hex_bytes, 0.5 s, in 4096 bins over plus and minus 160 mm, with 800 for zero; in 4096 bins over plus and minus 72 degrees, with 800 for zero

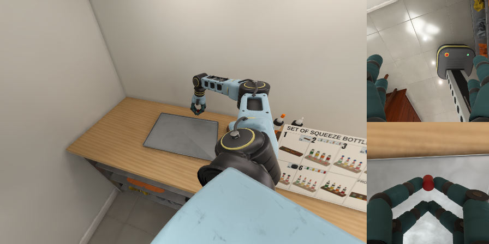R 95 520 630, 0 100 1, 96 0 -27, 9, tips 19 -12 130, 19 13 131, -19 5 130, -19 -5 130. L -525 361 -128, 0 100 0, 58 0 81, 112, tips 19 66 131, 19 -66 131, -19 -66 131, -19 66 131. Base. Head -54 44. Camera 626, 0 70 72, 100 0 0

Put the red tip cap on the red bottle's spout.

79FD6C546800800800FFF800800800800800800800800800800800800800800800800800800000800800800800800800800800800800800800800800800800800
